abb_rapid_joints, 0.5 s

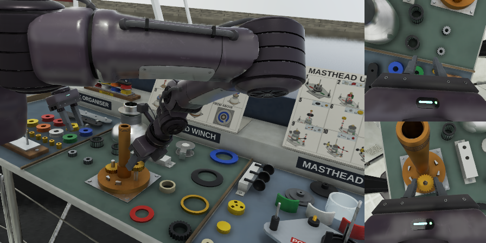R joints 94 58 -122 114 -33 8 -120, 432 -116 79, 8 55 -83, 99 -13 1, 44. L joints 95 58 -116 98 -49 16 -130, 495 211 85, 6 -41 -91, -99 -13 0, 41. Torso joints 805. Base. Camera -148 -561 501, 82 44 -37, 50 -86 8
T_ROB_R: MoveAbsJ [94.0,57.8,-121.6,113.5,-33.3,8.0,-120.2], vmax, fine, tool0;
T_ROB_R: g_MoveTo 43.5;
T_ROB_L: MoveAbsJ [95.3,57.6,-116.3,98.5,-49.0,15.8,-129.9], vmax, fine, tool0;
T_ROB_L: g_MoveTo 41.2;
Set_torso [805.4];
Set_base [0.0,0.0,0.0];

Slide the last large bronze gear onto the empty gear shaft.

T_ROB_R: MoveAbsJ [91.1,55.6,-123.2,110.7,-30.3,7.5,-121.4], vmax, fine, tool0;
T_ROB_R: g_MoveTo 32.6;
T_ROB_L: MoveAbsJ [95.1,57.5,-116.4,98.3,-48.8,15.8,-129.9], vmax, fine, tool0;
Set_torso [807.0];
